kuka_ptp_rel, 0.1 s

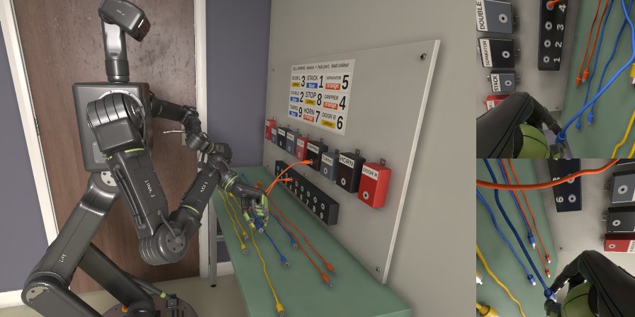R joints 17 25 -46 122 -33 -113 21, 405 -247 89, 0 -71 -71, 99 -9 9, 2, tips 15 35 124, 16 60 125, 7 45 64, -10 42 57, -22 42 52. L joints 69 49 -104 135 6 -110 60, 402 262 119, 21 69 -69, -98 20 -9, 2, tips 13 -35 124, 16 -59 125, 7 -45 65, -10 -42 58, -22 -41 53. Torso joints 446. Base. Camera 176 -890 497, 23 93 -29, 97 -24 2

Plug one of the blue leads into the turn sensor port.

R: PTP_REL {A1 -2.10, A2 -0.13, A3 1.58, A4 3.33, A5 -0.27, A6 2.15, A7 -4.24}
R: GRIP(0.0)
R: SET_index({index_x 0.8, index_y -0.1, index_z -0.9})
L: PTP_REL {A1 0.84, A2 -3.07, A3 1.07, A4 -0.64, A5 1.39, A6 -1.04, A7 -0.94}
L: GRIP(0.0)
